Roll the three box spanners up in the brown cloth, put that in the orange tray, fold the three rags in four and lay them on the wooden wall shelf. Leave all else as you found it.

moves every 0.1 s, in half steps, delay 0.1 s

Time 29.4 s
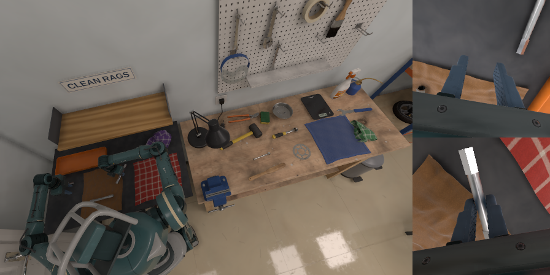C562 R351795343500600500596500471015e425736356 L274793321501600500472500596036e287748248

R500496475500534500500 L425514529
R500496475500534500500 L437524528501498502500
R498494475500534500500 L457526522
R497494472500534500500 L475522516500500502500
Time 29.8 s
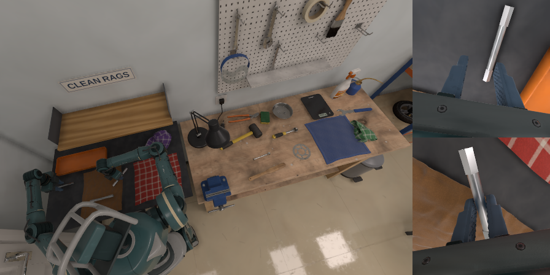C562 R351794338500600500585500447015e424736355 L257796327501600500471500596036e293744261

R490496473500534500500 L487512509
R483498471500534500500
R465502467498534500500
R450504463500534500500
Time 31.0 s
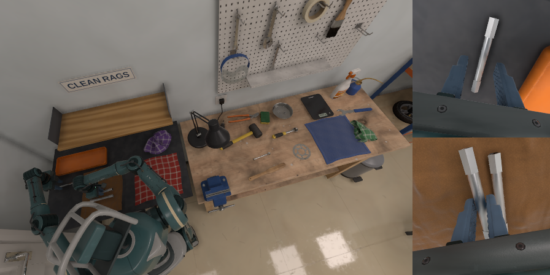C562 R324797315501600500526499403015e396738336 L254799329500600500471500596036e297743268

R492514498500502500500 L502500500
hold
hold
hold
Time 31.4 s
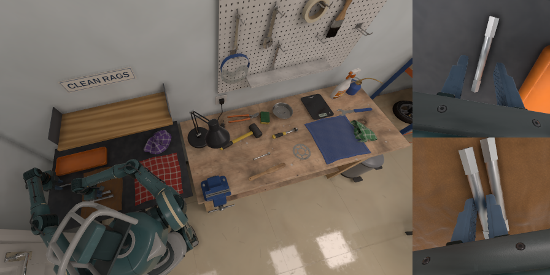C562 R322800314500600500523500403015e394740333 L254799329500600500471500596036e297743267

R499500504 L500504500
R499504506 L500508500
R499512504500498500500 L500514502
R499518504 L500518502
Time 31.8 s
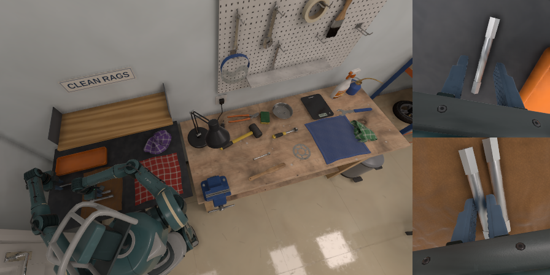C562 R321800315500600500524500403015e394740333 L254800329500600500471500596036e297743267

R499520504 L500522502500502500500
R499520504 L500520502
R500514502 L500514502
R500508500 L500510502
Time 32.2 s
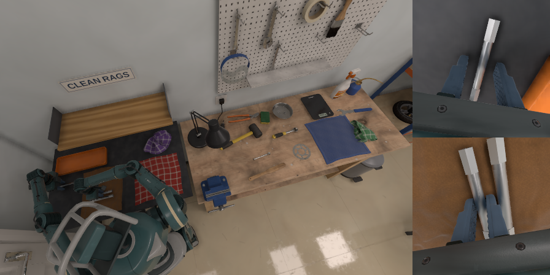C562 R321805316500600500524500403015e394742332 L254805330500600500471500596036e299744270

R500504500
hold
hold
L500500500500500502494
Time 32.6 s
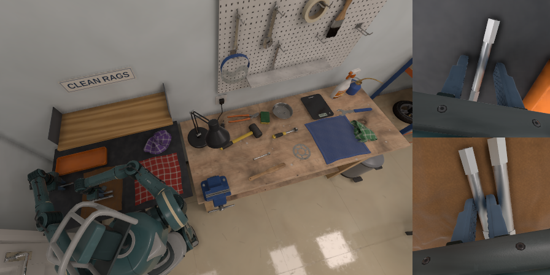C562 R321806316500600500524500403015e394743332 L254806330500600500471500596036e300744271

hold
L498500500500500500494
hold
L500500500500500500494
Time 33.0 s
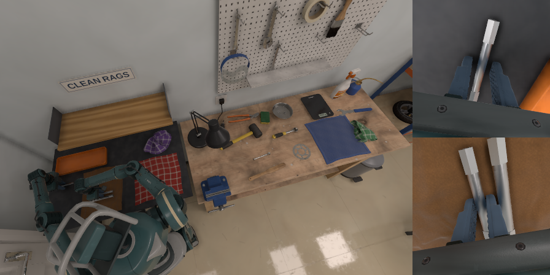C562 R321806316500600500524500403015e394743332 L254806330500600500471500596025e300744271

L500500500
L500500500500500500494
hold
L500500500500500500495
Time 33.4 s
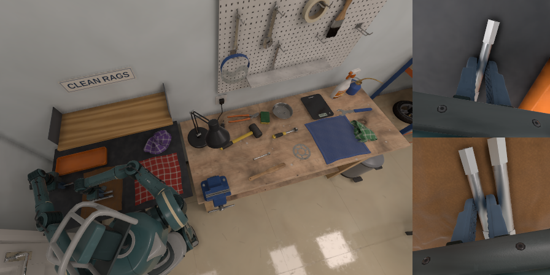C562 R321806316500600500524500403015e394742332 L254806330500600500471500596014e300744271

hold
R500500500500500502510 L500500500500500500496
R500500500500500500504 L500500500500500500504
R500500500500500500500
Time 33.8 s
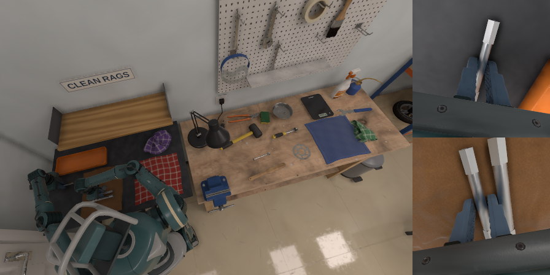C562 R321806316500600500524500403023e394743332 L254806330500600500471500596013e300744271

R500500498
hold
hold
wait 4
R500486500
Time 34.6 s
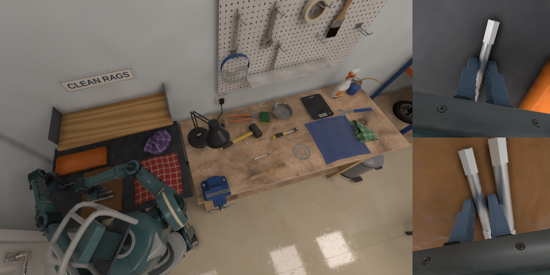C562 R321806316500600500524500403019e394743332 L254806330500600500471500596013e300744271

R502472500
R514458501500494500500
R531454501500488500500
R551464500499480504500
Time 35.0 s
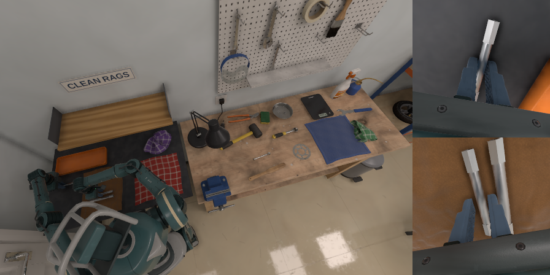C562 R323800316500600500526500403019e395740334 L254806330500600500471500596013e300744271

R568480500499472504531 L502498500
R576488502501468504500 L502490500
R576490500501468504500 L504480499
R577490499499468504500 L511466499
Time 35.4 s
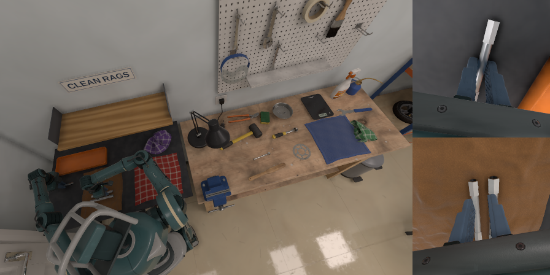C562 R336794316496600500544502410019e407737346 L254805330500600500471500596013e300744270

R576490500499466504500 L519458499
R570490499501466504500 L531462493500500498500
R563492495501468504500 L540472489
R548498489503468503500 L551486486500502498500e473510450
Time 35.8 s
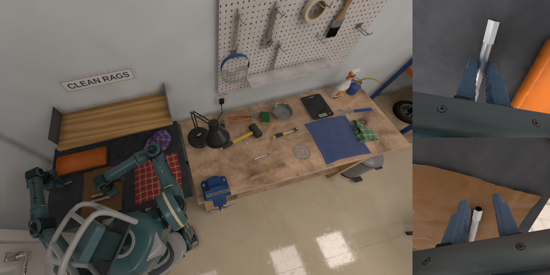C562 R353792316493600499565504424036e421736354 L258797329500600500472500596013e294745263

R533502485506468501500 L560496484
R525502484508468500500 L563500481
R523502483510470500500 L562498483500502500500
R523502483510470502500 L562498484
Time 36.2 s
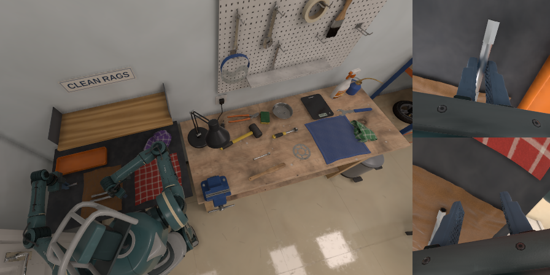C562 R361792313491600501581508442050e426735356 L270795325500600500472500596013e289748253

R523504483508468502500 L564500483
R521504483508468502500 L562498483
R521502481510470500500 L560498482500502498500
R521502483510470500500 L562498483
